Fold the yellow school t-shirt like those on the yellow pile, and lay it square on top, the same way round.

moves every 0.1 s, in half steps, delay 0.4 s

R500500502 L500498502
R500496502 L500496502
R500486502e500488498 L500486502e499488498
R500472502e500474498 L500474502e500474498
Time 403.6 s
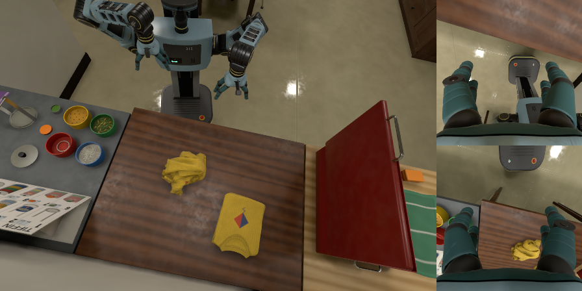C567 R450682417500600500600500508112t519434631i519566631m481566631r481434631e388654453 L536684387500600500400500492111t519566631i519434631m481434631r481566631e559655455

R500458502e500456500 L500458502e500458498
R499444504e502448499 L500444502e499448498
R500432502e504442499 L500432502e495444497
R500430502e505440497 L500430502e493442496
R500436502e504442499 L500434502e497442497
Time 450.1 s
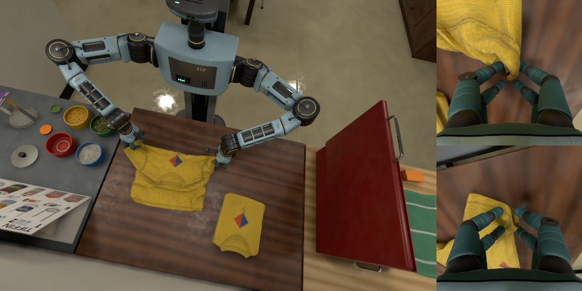C567 R427742350509600498536498593024t519480631i519520631m481520631r481480631e373665405 L530742330491600501511500599026t519523631i519480631m481481631r481519631e602660355

Rt500501500r500501500 Lt500499500
hold
hold
hold
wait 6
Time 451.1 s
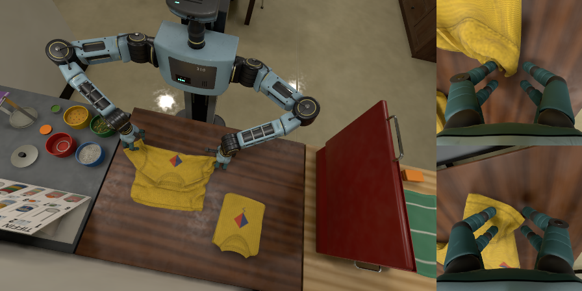C567 R427742350509600498536498593040t519472631i519529631m481528631r481472631e373665405 L530742330491600501511500599040t518528631i519472631m481472631r481528631e602660355

hold
R500500500
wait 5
R501494502 L500496502
R501484502e500482498 L500484502e500490500
R500468502e500468500 L500468502e500476500
R500450502e500454500 L501450502e501460502
R500444502e500452502 L501444502e502454500
R501438502e500446500 L501438502e502446500
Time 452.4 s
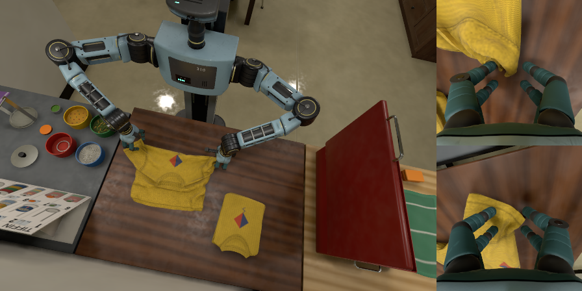C567 R427742350509600498536498593040t519472631i519529631m481528631r481472631e373665405 L530742330491600501511500599040t518528631i519472631m481472631r481528631e602660355

R500438502e500442500 L500438502e500442500
R500446502e500446498 L500446500e499446498
R500446502e500446498 L500446500e499446498
R501444502e500444498 L502444500e499444498
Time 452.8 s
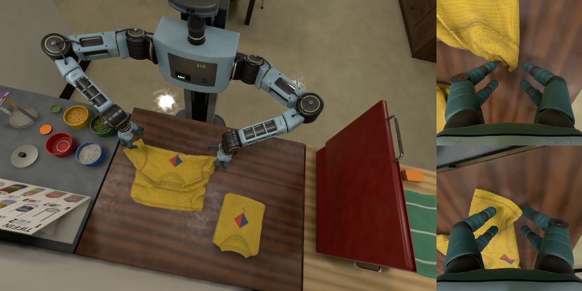C567 R427735350509600498536498593040t519472631i519529631m481528631r481472631e373659405 L530735330491600501511500599040t518528631i519471631m481472631r481528631e602655355

R501440502e500438498 L501440502e498440500
R501444502e500444498 L501444502e498444500
R500450502e500450498 L500450502e499450498
R500452502e501450496 L500452502e497450497
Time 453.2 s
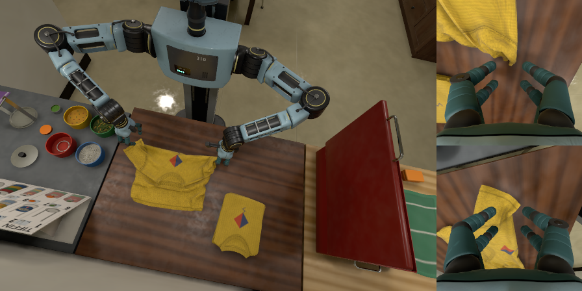C567 R427726350509600498536498593040t519472631i519529631m481528631r481472631e373650405 L530725330491600501511500599040t518528631i519471631m481472631r481528631e602646355

R500460502e501452496 L500460502e497452495
R500472502e501462494 L501472502e499464498
R501486502
hold
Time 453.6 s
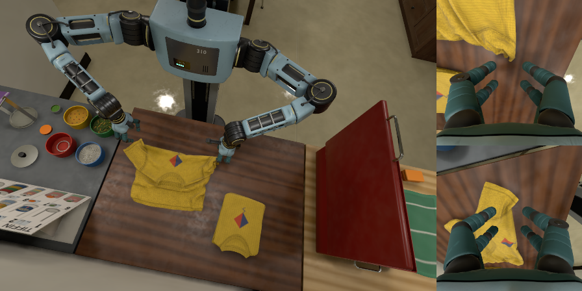C567 R427717350509600498536498593040t519472631i519529631m481528631r481472631e373641405 L530717330491600501511500599040t518528631i519471631m481472631r481528631e602637355

hold
L500498502
L500498502
hold
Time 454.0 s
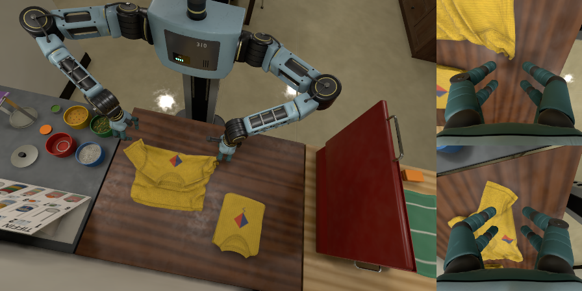C567 R427713350509600498536498593040t519472631i519529631m481528631r481472631e373635405 L530713330491600501511500599040t518528631i519471631m481472631r481528631e602631355

R500500498500502500500i500499500m500499500r500501500 L498502500500496500500t500499500i500502500m500502500r500498500
R500510484500510502500t500505499i500491498m500491498r500508498 L494510492500486498500t500495499i500508498m500508498r500492498
R499520469501518502500t500501500i500498500m500498500r500501500 L488520483501472496500t500499500i500502500m500502500r500498500
R499528459501524504500t500507499i500490498m500490498r500510498 L485528476501464496500t500499500
R500530455501526504500t500499501i500502501m500502501r500498501 L482530473501460496500
R500530455501526504500r500498501 L484530474501458496500
